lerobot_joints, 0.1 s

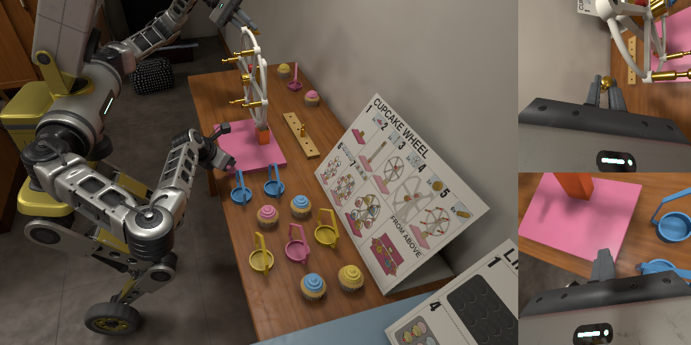R joints 84 39 -93 126 -130 59 -127, 425 -11 52, 47 46 -75, 69 -72 -1, 0. L joints 84 66 -40 108 -92 79 -62, 494 273 336, 73 -38 -56, -60 4 -80, 14. Torso joints 239. Base. Camera 486 -797 768, 2 72 -70, 100 -3 0
{"right_j1.pos": 83.7, "right_j2.pos": 38.9, "right_j3.pos": -92.8, "right_j4.pos": 125.7, "right_j5.pos": -129.6, "right_j6.pos": 58.7, "right_j7.pos": -127.0, "right_grip.pos": 0, "left_j1.pos": 83.8, "left_j2.pos": 65.8, "left_j3.pos": -39.5, "left_j4.pos": 108.0, "left_j5.pos": -92.3, "left_j6.pos": 79.4, "left_j7.pos": -61.8, "left_grip.pos": 13, "t1.pos": 238.9, "forward.pos": 0.0, "left.pos": 0.0, "turn_left.pos": 0.0}

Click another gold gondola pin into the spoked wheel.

{"right_j1.pos": 83.7, "right_j2.pos": 38.9, "right_j3.pos": -92.8, "right_j4.pos": 125.7, "right_j5.pos": -129.6, "right_j6.pos": 58.7, "right_j7.pos": -127.0, "right_grip.pos": 0, "left_j1.pos": 87.5, "left_j2.pos": 65.3, "left_j3.pos": -37.7, "left_j4.pos": 113.9, "left_j5.pos": -91.2, "left_j6.pos": 81.9, "left_j7.pos": -62.8, "left_grip.pos": 0, "t1.pos": 238.9, "forward.pos": 0.1, "left.pos": 0.0, "turn_left.pos": 0.0}
